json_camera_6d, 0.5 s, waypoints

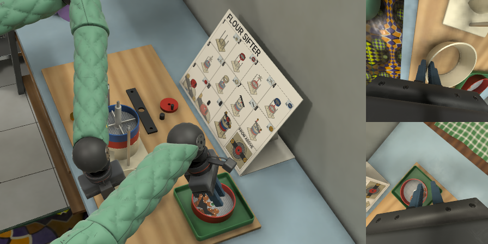R 89 188 1488, 40 69 61, -19 71 -68, 20. L -192 203 1596, 14 60 79, 90 -40 15, 8. Base. Camera 1369, 7 -68 -73
{"right": {"position": [0.089, 0.188, 1.488], "rotation": [0.898, -0.151, -0.414, -0.192, 0.711, -0.676], "gripper": 0.020}, "left": {"position": [-0.192, 0.203, 1.596], "rotation": [-0.406, -0.692, 0.597, 0.903, -0.403, 0.148], "gripper": 0.008}, "base": [0.000, 0.000, 0.000]}

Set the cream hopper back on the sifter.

{"right": {"position": [0.089, 0.188, 1.488], "rotation": [0.898, -0.152, -0.414, -0.192, 0.711, -0.676], "gripper": 0.020}, "left": {"position": [-0.193, 0.201, 1.596], "rotation": [-0.406, -0.692, 0.597, 0.903, -0.403, 0.147], "gripper": 0.000}, "base": [0.000, 0.000, 0.000]}
